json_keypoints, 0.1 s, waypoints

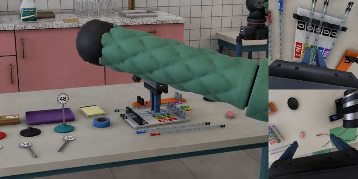R 802 24 211, 0 0 -100, 0 -100 0, 110. L 800 408 38, 0 -1 -100, 99 15 0, 18. Camera -703 850 574, 93 -22 -28, -23 -97 0
{"right": {"points": [802.3, 24.4, 330.7, 802.1, 89.1, 210.6, 802.0, -40.9, 210.9]}, "left": {"points": [800.1, 409.3, 157.6, 819.2, 410.5, 37.6, 781.2, 404.9, 37.6]}}

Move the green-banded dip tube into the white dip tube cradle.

{"right": {"points": [802.0, 24.6, 330.9, 801.9, 89.5, 210.8, 801.9, -40.5, 211.0]}, "left": {"points": [795.0, 407.1, 196.9, 826.3, 410.8, 77.0, 765.5, 401.7, 76.7]}}
